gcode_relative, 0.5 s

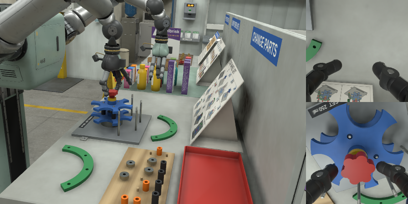R 388 6 155, 0 0 -100, 30 95 0, 51, tips 0 -35 145, 23 96 135, 0 34 146, -23 102 130. L 539 267 174, 0 -1 -100, 0 100 -1, 41, tips 0 30 145, 23 -102 129, 0 -28 146, -23 -100 131. Base. Camera 704 -1021 495, -13 93 -34, 98 16 6

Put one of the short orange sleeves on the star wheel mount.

T1 G91 G1 X39.5 Y-33.6 Z21.3 A-0.1 B0.1 C4.3 S35.1
T1 M100 (thumb) 0.0 7.8 -0.4
T1 M100 (index) 0.0 1.9 -0.8
T1 M100 (middle) 0.0 -8.3 0.1
T2 G91 G1 X0.0 Y0.0 Z0.0 A0.0 B0.0 C0.0 S41.3
